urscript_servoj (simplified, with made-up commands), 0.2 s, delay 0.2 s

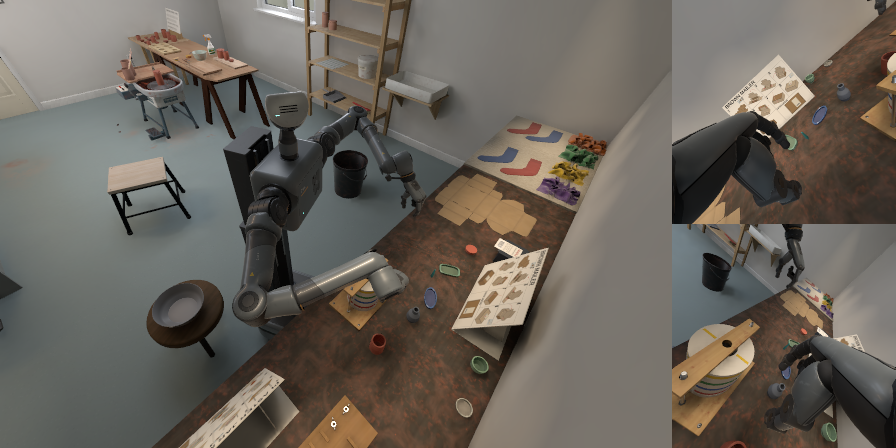R joints 26 74 -20 119 99 -69 -29, 509 -223 1021, 0 1 -100, 35 94 0, 39, tips 17 9 123, 27 83 125, 6 44 75, -13 40 67. L joints 32 92 -40 135 64 -48 37, 511 219 1017, 1 -1 -100, -90 44 -1, 31, tips 17 -14 123, 26 -78 125, 6 -44 75, -13 -40 66. Torso joints 685. Base. Camera 477 -760 1859, -21 66 -72, 94 34 4
right: servoj([0.4613, 1.2907, -0.3417, 2.0799, 1.7340, -1.1992, -0.5045])
right: rq_move(153)
right: set_thumb([0.017, 0.009, 0.123])
right: set_index([0.027, 0.083, 0.125])
right: set_middle([0.006, 0.044, 0.075])
right: set_ring([-0.013, 0.040, 0.067])
left: servoj([0.5581, 1.5983, -0.6965, 2.3617, 1.1199, -0.8424, 0.6484])
left: rq_move(173)
left: set_thumb([0.017, -0.014, 0.123])
left: set_index([0.026, -0.078, 0.125])
left: set_middle([0.006, -0.044, 0.075])
left: set_ring([-0.013, -0.040, 0.066])
set_torso([0.685])
set_base([0.000, 0.000, 0.0000])

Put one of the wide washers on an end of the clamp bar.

right: servoj([0.4565, 1.2951, -0.3365, 2.0849, 1.7371, -1.1971, -0.5046])
right: set_index([0.027, 0.084, 0.125])
right: set_ring([-0.013, 0.041, 0.067])
left: servoj([0.5557, 1.6040, -0.6945, 2.3656, 1.1202, -0.8394, 0.6503])
left: set_thumb([0.016, -0.013, 0.123])
left: set_index([0.026, -0.079, 0.125])
left: set_middle([0.006, -0.044, 0.074])
set_base([0.041, -0.004, -0.2169])
